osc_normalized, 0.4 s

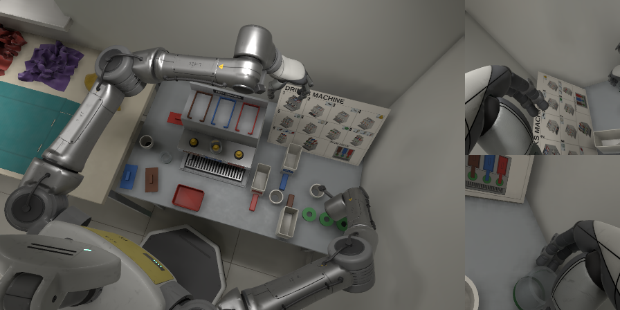R 702 -462 37, 0 0 -100, 88 -48 0, 62, tips 12 11 134, 26 90 135, 6 90 135, -11 43 71. L 715 -95 519, 0 0 -100, -65 76 0, 67, tips 12 -9 134, 26 -92 136, 7 -93 135, -11 -44 71. Base. Camera 258 -215 1271, 27 19 -94, 56 -83 0

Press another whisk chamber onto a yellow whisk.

[0.000, 0.000, 0.000, 0.000, 0.000, 0.000, 0.06, 0.010, 0.042, 0.000, 0.000, -0.052, 0.000, 0.000, -0.049, 0.000, 0.000, 0.000, 0.000, 0.000, 0.000, 0.000, 0.000, 0.000, 0.000, -0.28, 0.000, 0.000, 0.000, 0.000, 0.000, 0.000, 0.000, 0.000, 0.000, 0.000, 0.000, 0.000, 0.000, 0.000, 0.000]
